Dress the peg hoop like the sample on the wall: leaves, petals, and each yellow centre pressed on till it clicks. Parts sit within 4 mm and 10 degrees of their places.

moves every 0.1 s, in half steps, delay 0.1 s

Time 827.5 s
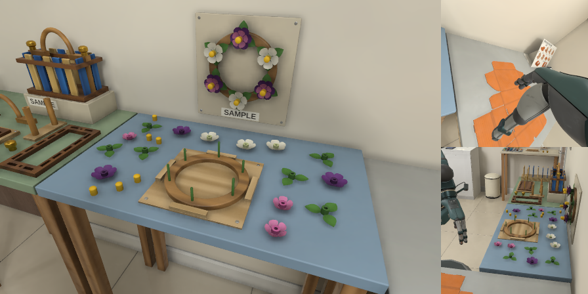C531 R579544294500600499596500529096t515488623i521606624m504606625e468482258

hold
Rm500498500
Ri498500500m500481499
Ri496500500m500456485
Ri495500500m501444462
Rm502457456
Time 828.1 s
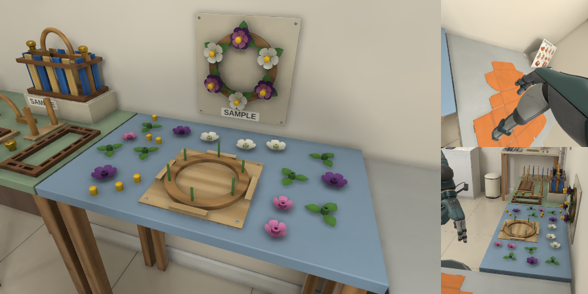C531 R579544294500600499596500529087t515488623i519605624m504574618e468482258

Ri498500500m502481467
Rm501495486
Rm501498493
Rt500501500i499499500m500500495
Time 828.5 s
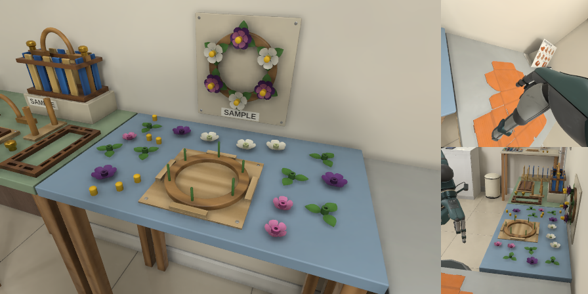C531 R579544294500600499596500529071t515488623i516605624m506544579e468482258

R488498502t500511501i499489501
R469496507500498500500t500514501
R445496512500494500500t500514499i500485496
R421500517500492500500t500512493i500487489
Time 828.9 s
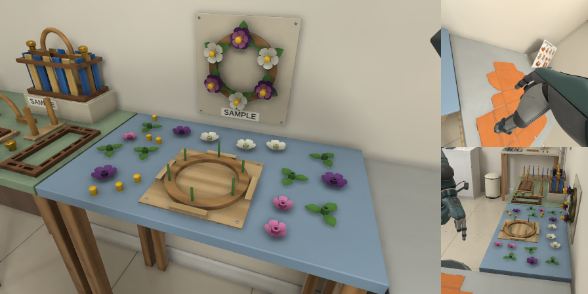C531 R575544295500600499595500530055t515499624i515595625m506544574e466480258

R409506521500492500500t500513486i501486483
R405510521502492501500t500511484i501489486
R409512521501492503500t501511488i501490493
R416512519499492502500t501512494i501490498
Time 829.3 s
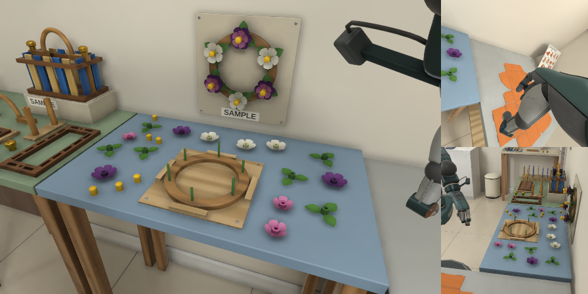C531 R556545299501600500593499536031t516515610i516577608m506544574e451475255

R435512516499492502500i501489500
R455508514500494500500t501510499i500495500
R475504509t501507500i501495500
Rt500496500i500499499
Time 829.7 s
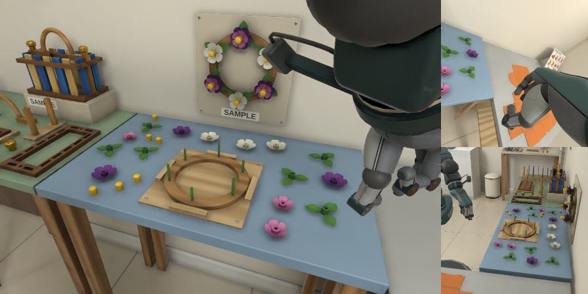C531 R544547301501600500591499540013t517527606i517567608m506544574e441473252

R497502501499500502500t500498500i500498500
Rt500499500
Rt500503500
Rt500503500 B504500504
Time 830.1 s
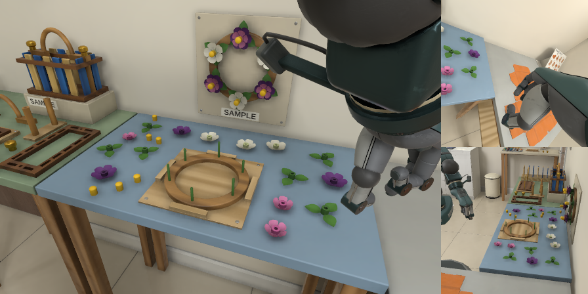C531 R543548301500600500591500541013t517526607i517565608m506544574e440473252

Rt500502499i500497499m500500499 B517500514
R501500503t500502500i500499500m500500501 B531501526
R499502508t500501499i500498499m500499500 B538501532
Rt501500500i500501500m500500501 B533501527
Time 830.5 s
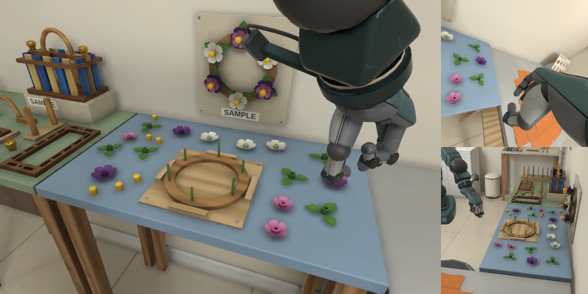C531 R540548316500600500589500545010t517529606i518564608m506544574e440473258

R500498496t501501500 B518500514
R502498496
hold
hold
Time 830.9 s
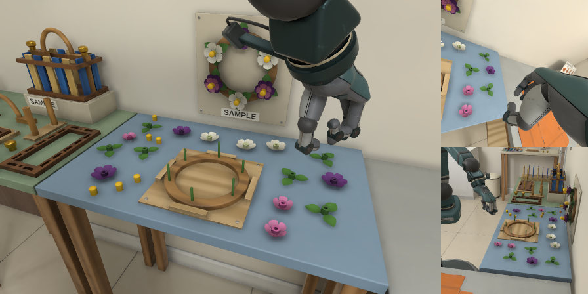C531 R537547326500600500587500549009t518530606i518565608m506544574e439473268

hold
R500500500
hold
hold
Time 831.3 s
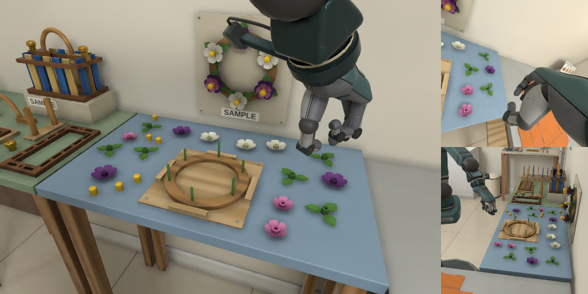C531 R537547326500600500588500548009t518530606i518565608m506544574e439473268

R509516510502500501500
R519536521502502501500
R530560532506504502500
R533576540507508503500
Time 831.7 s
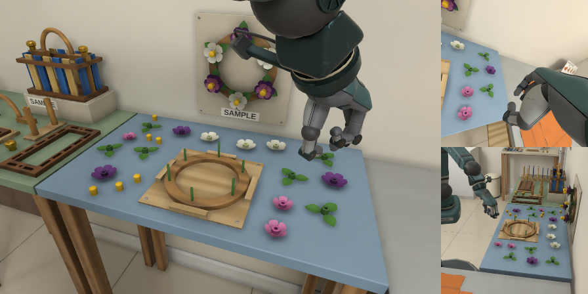C531 R540553329499600501588500548009t518530606i518565608m506544574e442473269

R536584543509510504500
R538586544509510504500
R537586541509508504500
R536586543507508503500
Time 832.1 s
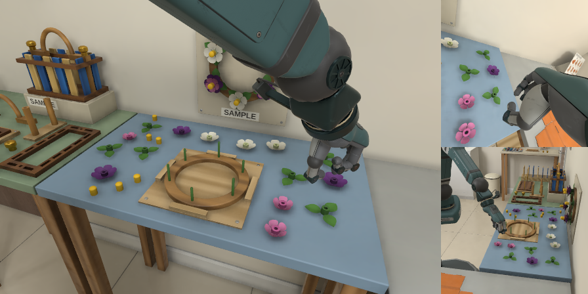C531 R548570338496600507591501542009t518530606i518565608m506544574e455477278

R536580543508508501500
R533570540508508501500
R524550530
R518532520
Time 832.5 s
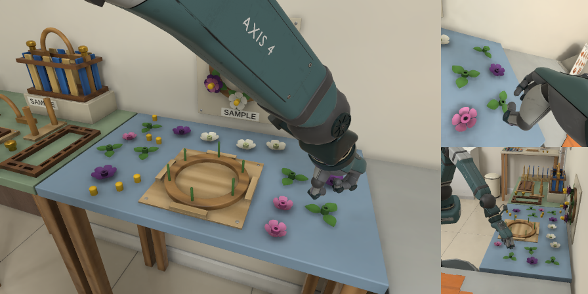C531 R555586347494599512593501537009t518530606i518565608m506544574e468485286

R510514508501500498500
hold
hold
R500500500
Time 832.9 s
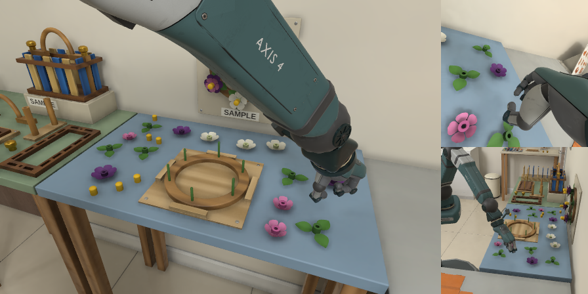C531 R556589349495599513593500537009t518530606i518565608m506544574e472488289

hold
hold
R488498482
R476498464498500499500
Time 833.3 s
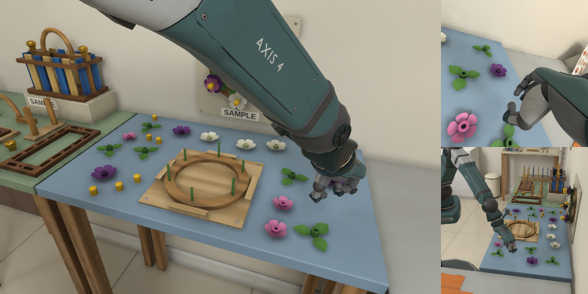C531 R556589349495599513593500537009t518530606i518565608m506544574e472488289

R468510448496500498500
R464524442494500498500
R470524453
R479514467
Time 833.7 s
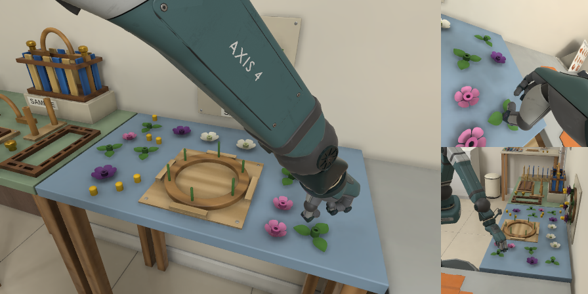C531 R550592338496599511593500537009t518530606i518565608m506544574e468484285

R490508483
hold
hold
hold
R502514501
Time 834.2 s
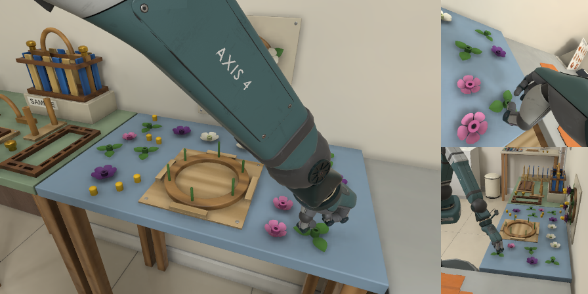C531 R548593335496599510593500536009t518530606i518565608m506544574e466483283

R502526501
R501530503
R499524502
R499514502
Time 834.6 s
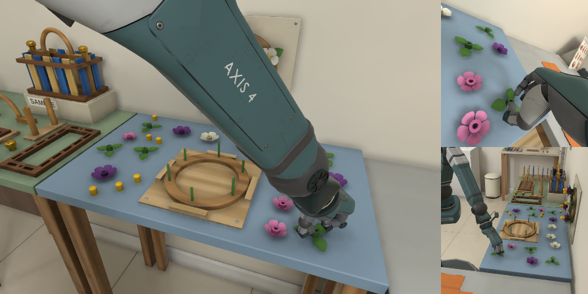C531 R548598335496599510593500537009t518530606i518565608m506544574e469485284

R500506500
hold
Rt499505500i500495500
hold
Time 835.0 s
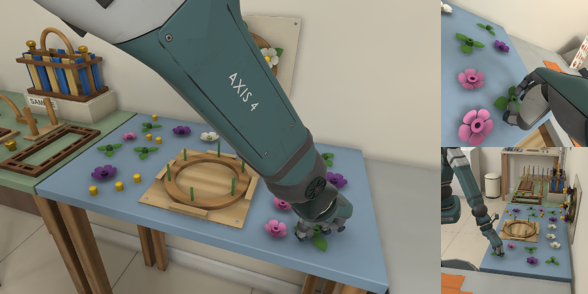C531 R548599335496599510593500537009t518530606i518565608m506544574e470486285

Rt500504500
Rt500499500i500499500
Rt501499499i501498499m500500498
Rt500500499m500500497
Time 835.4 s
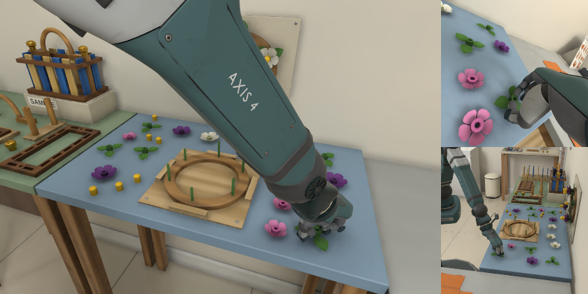C531 R548599335496599510593500537004t517533607i518561608m506544574e470485285

Rt500502499i500497499m500500497
Rm500500497
Rt500503499i500497499m500500497
Rm500500497
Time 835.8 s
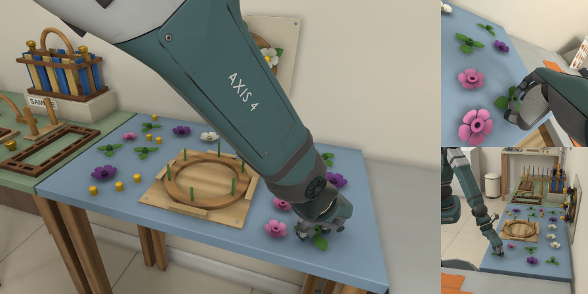C531 R548599335496599510593500537004t518533606i518560608m506544571e470486285

Rm500500497
R497498501m500500497
R490482504500498500500
R474464511500494500500
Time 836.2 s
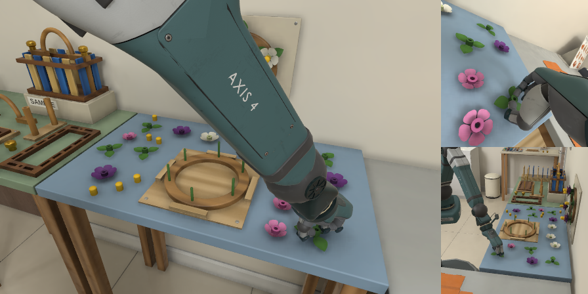C531 R548599335496599510593500537003t518533606i518560608m506544567e470485285

R450446520500490500500
R427436530500486500500
R412436539500482500500
R404446542499480502500
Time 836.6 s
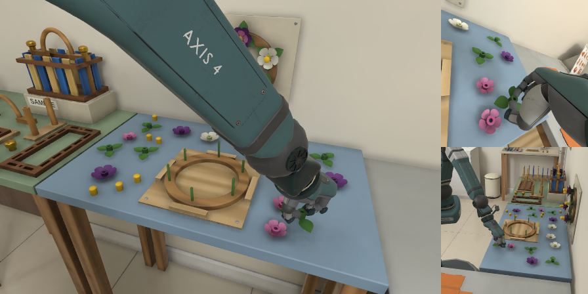C531 R538589339496599510590499543003t518533606i518560608m506544566e460480282

R399460545499478502500
R394470547499478502500
R390484550499476502500
R390494551499474502500
